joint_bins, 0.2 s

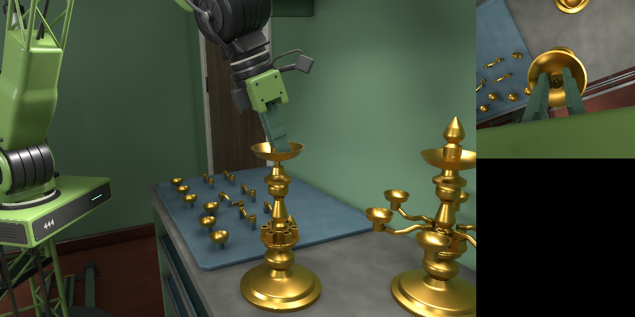R joints 18 28 102 20 39 -60, 838 -196 1018, 27 14 -95, 46 -89 0, 23. Torso joints 538. Base. Camera 937 -797 1170, -27 93 -25, 96 27 -5

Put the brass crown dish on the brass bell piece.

128 130 130 130 125 126 24 128 128 128 128
